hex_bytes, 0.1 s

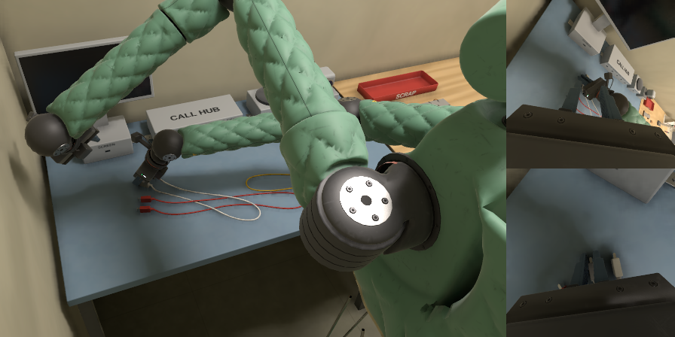R -299 1022 1012, -52 84 16, 30 0 95, 11. L -370 773 884, 8 71 70, 69 -54 48, 34. Base. Camera 1042, 3 69 73, 100 -5 0

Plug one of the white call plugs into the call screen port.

81C7F47D080A80682BFFF7E67FD81B7F18097FDB18800800800
